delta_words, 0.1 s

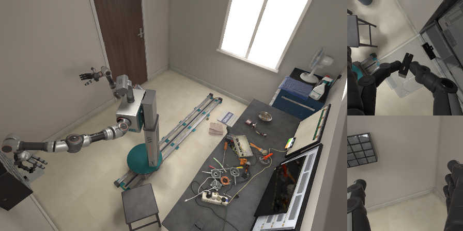R -829 1092 1499, -80 7 -59, -59 5 81, 126, tips 0 -75 145, 23 74 147, 0 74 147, -23 74 147. L -916 1175 612, 14 94 -31, -97 6 -25, 11, tips 0 15 145, 23 -88 141, 0 -13 147, -23 -88 141. Base. Camera 1539, 3 72 70, 100 -4 0

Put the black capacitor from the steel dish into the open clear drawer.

R right 0 L left 1 down 18 near 4 tipaway 0 close 11t500494497i500500500m500509497r500500500 B500500500
